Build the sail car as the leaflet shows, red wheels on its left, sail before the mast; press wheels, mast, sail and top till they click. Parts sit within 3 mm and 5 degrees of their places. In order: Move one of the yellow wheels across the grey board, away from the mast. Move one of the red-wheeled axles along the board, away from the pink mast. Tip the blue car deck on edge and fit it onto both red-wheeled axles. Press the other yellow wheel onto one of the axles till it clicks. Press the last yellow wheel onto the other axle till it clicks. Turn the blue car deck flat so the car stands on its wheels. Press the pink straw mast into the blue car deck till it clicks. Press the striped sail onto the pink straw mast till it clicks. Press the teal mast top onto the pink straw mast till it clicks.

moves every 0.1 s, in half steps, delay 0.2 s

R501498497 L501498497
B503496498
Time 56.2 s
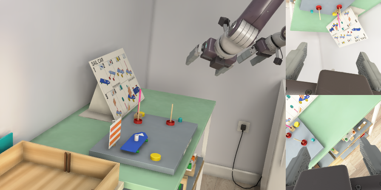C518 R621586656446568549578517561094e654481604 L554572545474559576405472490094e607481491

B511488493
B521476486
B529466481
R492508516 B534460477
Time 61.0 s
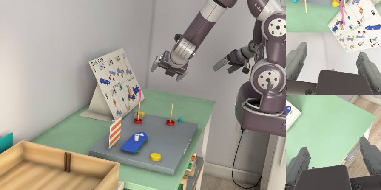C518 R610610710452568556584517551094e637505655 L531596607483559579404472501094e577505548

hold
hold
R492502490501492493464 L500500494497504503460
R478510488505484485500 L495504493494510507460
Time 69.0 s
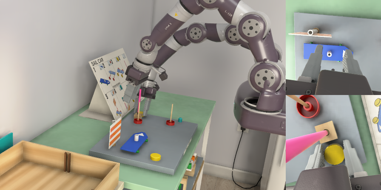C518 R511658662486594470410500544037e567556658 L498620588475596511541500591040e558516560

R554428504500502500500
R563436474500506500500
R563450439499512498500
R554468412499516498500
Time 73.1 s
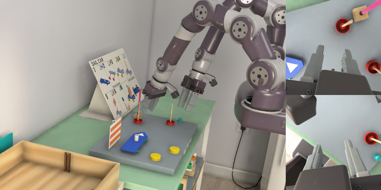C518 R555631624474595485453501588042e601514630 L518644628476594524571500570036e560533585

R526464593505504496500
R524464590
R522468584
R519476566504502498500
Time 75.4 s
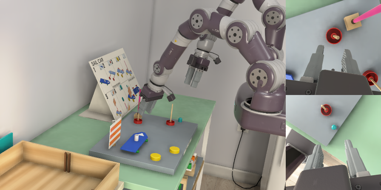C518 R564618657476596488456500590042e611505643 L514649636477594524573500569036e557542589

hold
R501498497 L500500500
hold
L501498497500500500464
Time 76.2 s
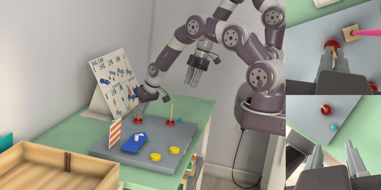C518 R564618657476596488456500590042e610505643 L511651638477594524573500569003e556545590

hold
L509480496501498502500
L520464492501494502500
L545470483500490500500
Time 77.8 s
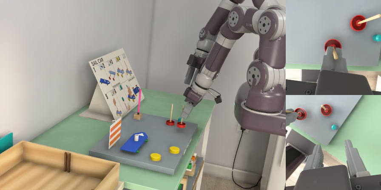C518 R564618657476596488456500590042e610505644 L559645621469594514541500591003e591534576

hold
hold
hold
L498506496500502500500
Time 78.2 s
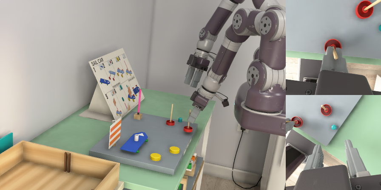C518 R564618657476596488456500590042e610505643 L564648619469594512537500593003e593536575

L496514495498504501500
L497514497
L497508499501502502525
hold
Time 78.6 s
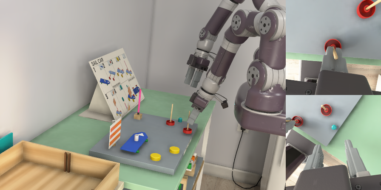C518 R564618657476596488456500590042e610505643 L563650619469594512539501592003e593537576

hold
L502498499500500500500
hold
hold
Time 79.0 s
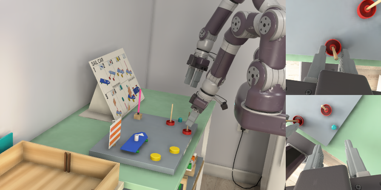C518 R564618657476596488456500590042e610505643 L563651619469594512539501592028e593538576

hold
B496500500
B484500500
B470500500
B463500501
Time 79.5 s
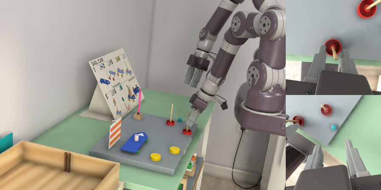C518 R564619657476596488456500590042e613505643 L564651619469594512539501592028e596538575

B468500501
B483500500
hold
hold
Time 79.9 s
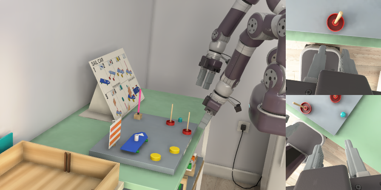C518 R579617652475596488456499590042e624505639 L578650614468594513539501592028e607538571

hold
hold
hold
hold
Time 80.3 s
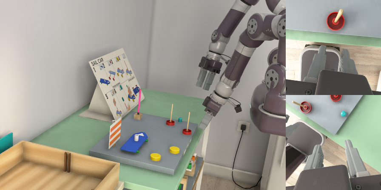C518 R577619652476596488456500590042e624505639 L576651614469594512539501592028e607538571

hold
hold
hold
L486480478491506499530
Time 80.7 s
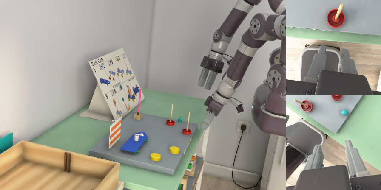C518 R578618652476596488456500590042e625505639 L577651614469594512539501592028e607538571

R500496494 L470460454482514499500
R482494477501504502500 L458446435477518497500
R463492457501510502500 L449440426472520494500
R445490441499514503500 L445436421473520492500
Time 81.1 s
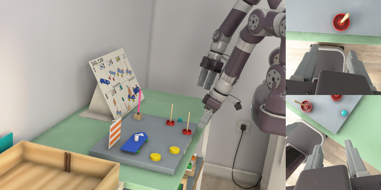C518 R578618652476596488456500590042e624505638 L574647609470595508544506590058e605533570

R434490430498516505500 L445434421478518488500
R431496423498518505500 L448432422483518485500
R431502423498518505500 L448432422488516486500
R431510423498518505500 L449432424492516486500
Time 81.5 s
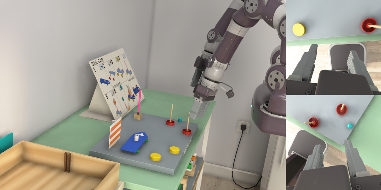C518 R564617638473596491466499594042e617505631 L561631592478597495560517578058e596516562

R431516423498518505500 L448432427496516486500
R430518425499518507500 L448432427501516487500
R430520425499516507500 L448432427506516489500
R432524425498516505500 L448432428512518493500
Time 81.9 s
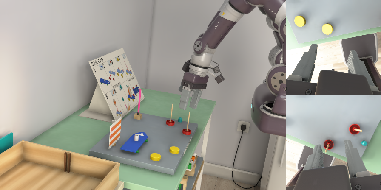C518 R551620624470595494478499597042e608508625 L551619578487599494569513571058e594509554

R433528424498518505500 L447432431514520498500
R434532426499518507500 L448432433515522505500
R435536427499516507500 L450434437516522508500
R439542432498516505500 L459446448515520509500
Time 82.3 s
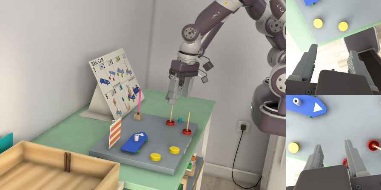C518 R536626609466594498491499600042e596515615 L540604563493600505579502561058e595503542

R441546436498516505500 L469462463510514509500
R443550441498514505500 L484480483504508505500
R447550446498512505500 L496490495
R460540456500510504500
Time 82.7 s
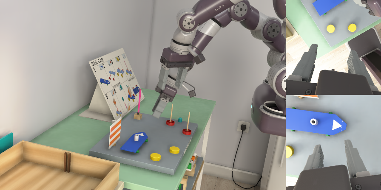C518 R522635594464593502503499600042e587529605 L530593552489598518587500549058e596501536

R474526470500508504500
R488512486
R497502497
hold
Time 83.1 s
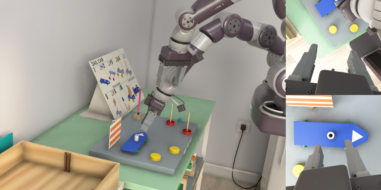C518 R512644584462592505511500599042e581543598 L529592551489598519588501548058e596501536

hold
hold
hold
R503498503 L505498502
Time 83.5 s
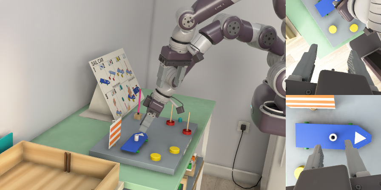C518 R512645583461592505511500599042e581543598 L529592551489598519588501548058e596501536

L506498504
R503498503
hold
hold
R492518501
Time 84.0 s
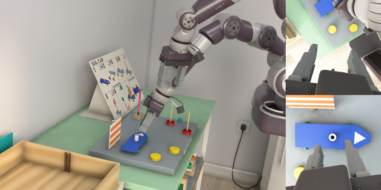C518 R512644584461592504511500599042e581543598 L530592552489598518588501548058e596501536

R481538501501502502500
R477542503
R480536504
R486526504
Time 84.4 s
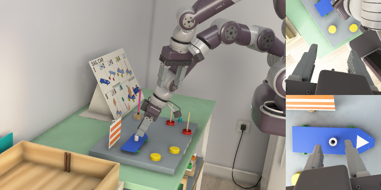C518 R508651584461592505512499599042e579550597 L530592552489598518588501548058e596501536

R491516504
R497506503498500501500
R501500502
hold
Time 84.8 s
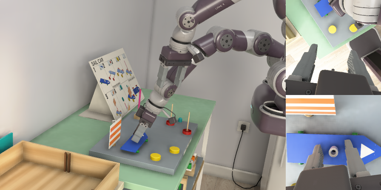C518 R506655584461592505512500599042e577555597 L530592552489598518588501548058e596501536

R503498501500500500460
R503498501500500500460
R503498501500500500472
hold
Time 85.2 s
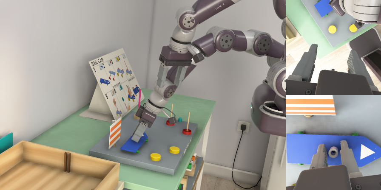C518 R506656584461592505512500599015e577555598 L530592552489598518588501548058e596501536

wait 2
R506474504496502502500
R512452508492504501500
R521444515483510501500
R532448524476516499500
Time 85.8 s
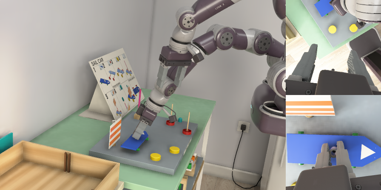C518 R506652585460592503513502599015e577553598 L529592552489598519588501548058e596501536

R537452532475522502500
R541456535474524506500
R542460539478528509500
R543462541480530510500 L503498501
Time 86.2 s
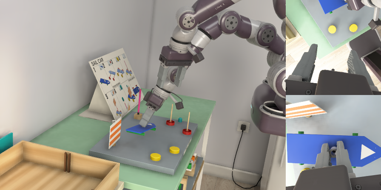C518 R513642590458591493525519595015e581539604 L530592552489598519588501548058e596501536

R543464541480530510500
R541466541480530510500
R540470539480528510500
R540474538478528509500
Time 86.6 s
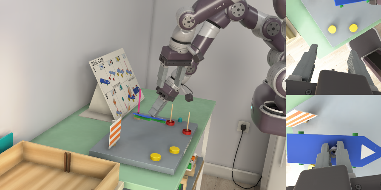C518 R521634599449585489542536583015e588528611 L530592552489598519588501548058e596501536

R535476533475526508500
R535478531474526506500
R532482530472524505500
R531484528472522505500
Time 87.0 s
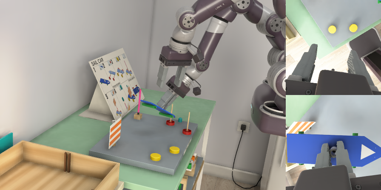C518 R529629606441579486555552565015e593521616 L530592552489598519588501548058e596501536

R530484526471522503500
R530486524470522502500
R527488523470522502500
R526490522470520502500
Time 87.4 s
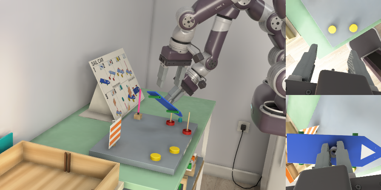C518 R537625613435573480563567539015e597517624 L530592552489598519588501548058e596501536

R526490522470520500500
R524490520469520498500
R523492519469518498500
R523492519469518498500
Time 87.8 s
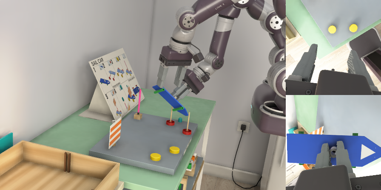C518 R542623617432568475567573515015e598517629 L530592552489598519588501548058e596501536

R521492519469518498500
R520494518469518498500
R520494516468516496500
R521496515468516496500
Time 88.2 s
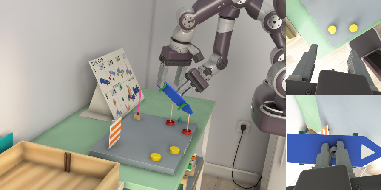C518 R546622621429563469569572488015e599517635 L530592552489598519588501548058e596501536

R521496515468516496500
R520496516468516496500
R518496516468516496500
R519498514467516494500
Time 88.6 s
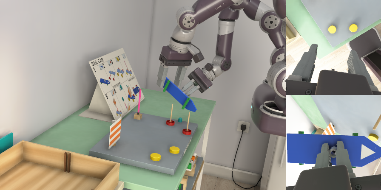C518 R551621625426556462567562460015e599520645 L530592552489598518588501548058e596501536

R519498514467514494500
R517500515467514494500
R516500513465514495500
R516502513465514495500
